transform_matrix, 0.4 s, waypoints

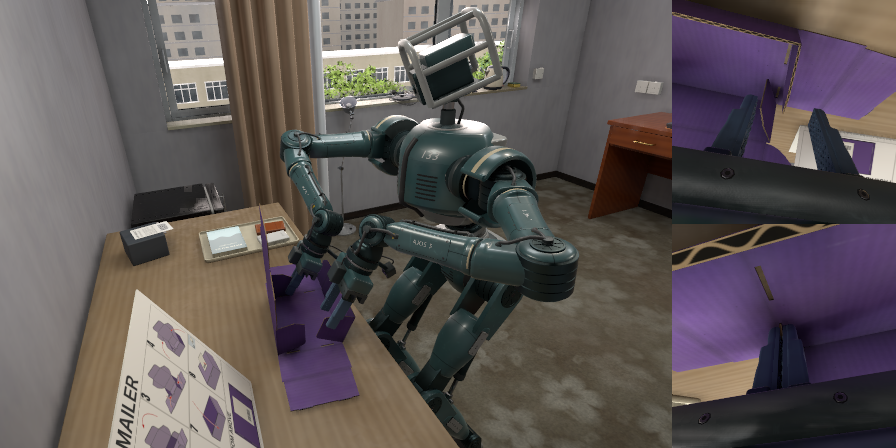R 482 -16 819, 52 -10 -85, 19 98 1, 1. L 463 209 890, 50 -10 -86, 19 98 0, 50. Base. Camera 719 863 1437, -35 -83 -43, -91 41 -4
right matrix: -0.833 0.192 0.519 0.482 0.166 0.981 -0.097 -0.016 -0.528 0.005 -0.849 0.819; gripper: 0.001
left matrix: -0.844 0.190 0.502 0.463 0.163 0.982 -0.098 0.209 -0.511 -0.001 -0.859 0.890; gripper: 0.050
base: 0.000 0.000 0.000

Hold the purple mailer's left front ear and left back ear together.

right matrix: -0.853 0.186 0.488 0.482 0.164 0.982 -0.089 -0.017 -0.496 0.004 -0.868 0.801; gripper: 0.000
left matrix: -0.722 0.196 0.663 0.495 0.142 0.981 -0.135 0.202 -0.677 -0.003 -0.736 0.840
